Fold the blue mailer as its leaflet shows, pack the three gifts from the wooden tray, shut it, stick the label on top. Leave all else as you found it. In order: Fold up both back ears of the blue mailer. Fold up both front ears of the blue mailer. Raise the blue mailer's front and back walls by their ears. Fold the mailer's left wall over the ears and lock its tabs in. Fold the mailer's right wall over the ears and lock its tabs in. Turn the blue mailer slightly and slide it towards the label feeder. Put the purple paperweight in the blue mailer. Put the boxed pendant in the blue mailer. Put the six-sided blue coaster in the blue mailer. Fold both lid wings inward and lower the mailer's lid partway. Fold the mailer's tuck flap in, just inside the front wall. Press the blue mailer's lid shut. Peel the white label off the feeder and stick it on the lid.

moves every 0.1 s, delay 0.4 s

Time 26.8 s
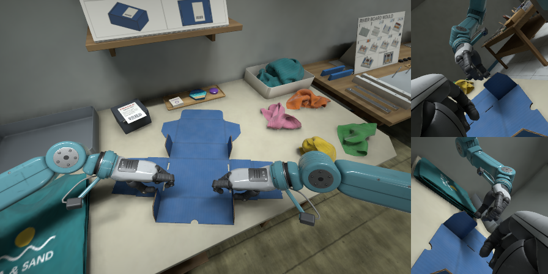C547 R515610303463593507408463511017t517525606i517569608m506544574e620566270 L470610307535594502406535494017t517475607i517431608m506456574e380574258 E500547

R503493500503498488500 L498490550495504510500
R503495500502498492500 L501493555495502505500
R502497499501499495500 L503496553495500501500
L504498548496499500500
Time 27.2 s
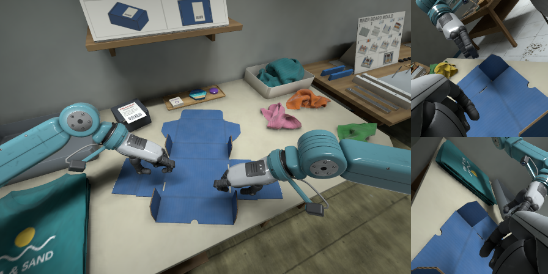C547 R519606303487599512401487505017t517525606i517569608m506544574e617560276 L467605318508600497400508500017t517475607i517431608m506456574e388570273 E500547

L503499538497499500500
L502500527498500500500
L501500516
L501500507
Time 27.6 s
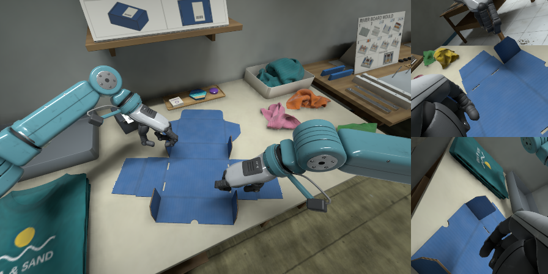C547 R521604303500599515400500503017t517525606i517569608m506544574e614558280 L466602339500599489400500503017t517475607i517431608m506456574e404565290 E500547

hold
hold
hold
Lt500501501i500499502m500500501
